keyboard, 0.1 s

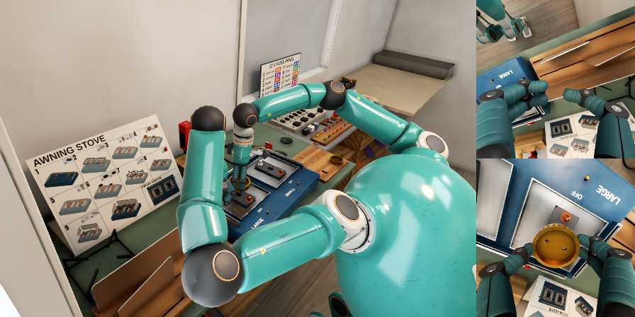R 36 615 799, -1 100 1, -12 1 -99, 64, tips 0 -41 145, 12 40 146, -12 40 146. L -47 528 572, 0 100 0, -90 0 -43, 20, tips 0 19 129, 12 -18 131, -12 -18 131. Base. Camera 752, 3 55 83, 100 -5 0

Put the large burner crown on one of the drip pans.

R> f10 w1 q1 x15
